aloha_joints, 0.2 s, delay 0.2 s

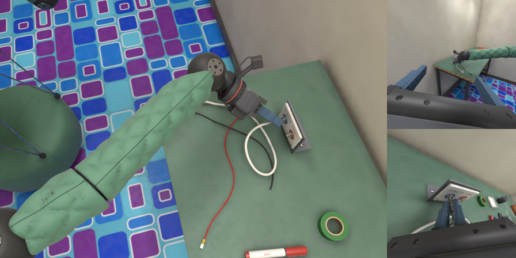R joints 77 62 -84 95 -159 73 30, 935 -581 62, 67 -57 -48, -4 -67 74, 11. L joints 30 9 -19 136 -133 69 -15, 646 -32 252, 55 -83 -7, -82 -52 -22, 110. Torso joints 527. Base. Camera 651 -825 731, 12 39 -91, 95 -30 0
[0.516, 0.155, -0.325, 2.366, -2.318, 1.212, -0.257, 1.00, 1.350, 1.081, -1.473, 1.663, -2.770, 1.272, 0.520, 0.10, 0.527, 0.000, 0.000, 0.000]

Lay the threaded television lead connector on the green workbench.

[0.516, 0.156, -0.325, 2.366, -2.318, 1.211, -0.257, 1.00, 1.350, 1.085, -1.475, 1.673, -2.774, 1.280, 0.519, 0.07, 0.527, 0.000, 0.000, 0.001]
